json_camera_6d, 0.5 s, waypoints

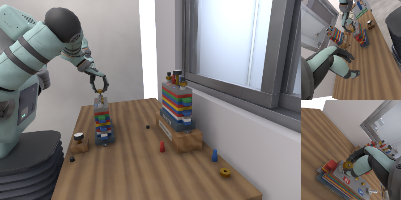R -238 -48 857, 5 96 29, 97 -12 22, 22, tips 13 20 105, 20 55 105, 5 55 105. L -356 -159 1082, 5 96 28, -70 -17 69, 34, tips 13 -16 104, 20 -62 105, 5 -63 105. Base. Camera 1180, -5 -96 -28
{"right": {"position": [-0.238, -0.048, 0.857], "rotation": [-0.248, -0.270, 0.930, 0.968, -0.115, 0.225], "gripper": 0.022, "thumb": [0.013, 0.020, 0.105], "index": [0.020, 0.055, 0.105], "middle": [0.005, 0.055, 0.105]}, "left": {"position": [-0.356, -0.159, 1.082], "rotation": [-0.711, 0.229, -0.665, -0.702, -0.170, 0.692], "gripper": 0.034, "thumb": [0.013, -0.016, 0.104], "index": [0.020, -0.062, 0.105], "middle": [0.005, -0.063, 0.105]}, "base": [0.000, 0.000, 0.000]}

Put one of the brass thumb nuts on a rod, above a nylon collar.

{"right": {"position": [-0.238, -0.037, 0.860], "rotation": [-0.249, -0.270, 0.930, 0.968, -0.114, 0.226], "gripper": 0.008, "thumb": [0.014, 0.037, 0.101], "index": [0.019, 0.048, 0.103], "middle": [0.005, 0.045, 0.102]}, "left": {"position": [-0.357, -0.159, 1.082], "rotation": [-0.715, 0.229, -0.660, -0.698, -0.176, 0.694], "gripper": 0.034, "thumb": [0.012, -0.015, 0.104], "index": [0.020, -0.063, 0.105], "middle": [0.005, -0.063, 0.105]}, "base": [0.000, 0.000, 0.000]}
